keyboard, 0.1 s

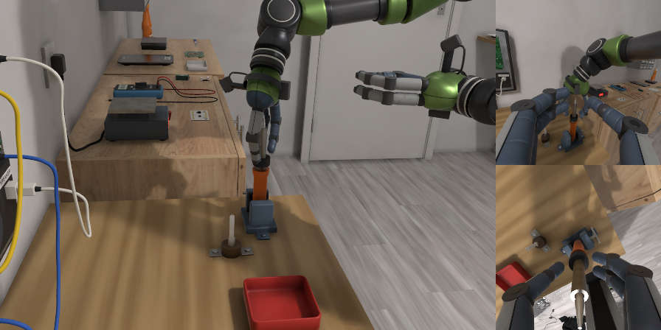R 37 335 841, 0 100 0, 32 0 95, 41, tips 0 -29 145, 12 28 147, -12 28 147. L 200 183 776, -92 -1 39, 39 1 92, 26, tips 0 22 145, 12 -21 146, -12 -21 146. Camera 491, 1 40 92, 100 -4 0

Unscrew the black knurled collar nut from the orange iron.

R> f6 x8 index 0 -1 0 middle 0 -1 0
